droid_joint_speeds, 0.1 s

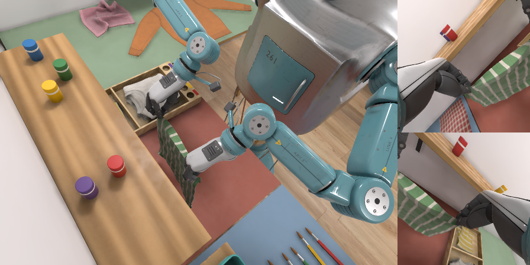R joints 99 32 -102 119 43 -86 101, 499 -108 278, 14 -1 -99, 98 -14 14, 0, tips 15 40 125, 22 49 125, 6 50 126. L joints 68 32 -65 113 32 -86 60, 529 96 277, 14 -2 -99, -98 14 -14, 0, tips 14 -40 125, 22 -51 126, 5 -51 126. Torso joints 352. Base. Camera 715 248 866, -39 -35 -85, -79 61 11

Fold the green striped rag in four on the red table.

[0.03, -0.01, 0.01, 0.21, 0.20, -0.25, 0.29, 1.00, 0.000, 0.000, 0.000, 0.000, 0.000, 0.000, 0.000, 0.000, 0.000, 0.05, -0.07, -0.01, -0.07, 0.20, 0.02, -0.17, 1.00, 0.000, 0.000, 0.000, 0.000, 0.000, 0.000, 0.000, 0.000, 0.000, 0.003, 0.000, 0.000, 0.00]
